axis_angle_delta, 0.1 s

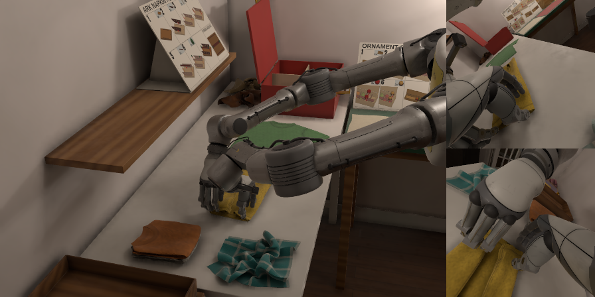R 705 90 38, -1 -5 -100, 7 100 -5, 37, tips 14 24 134, 25 77 135, 7 77 135, -11 78 131. L 610 99 35, -1 -11 -99, 7 99 -12, 38, tips 14 -24 134, 25 -78 135, 6 -77 135, -11 -78 131. Base. Camera 264 1345 888, 28 -85 -45, -95 -30 -4

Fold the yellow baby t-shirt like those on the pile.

right position: 0.0 0.0 -0.6; gripper: 3.7; thumb: 0.0 0.0 0.0; index: 0.0 -0.1 0.0; middle: 0.0 -0.1 0.0; ring: 0.0 0.0 0.0
left position: 0.0 0.0 -0.5; gripper: 3.8; thumb: 0.0 0.0 0.0; middle: 0.0 0.0 0.0
base: 0.0 0.0 0.0
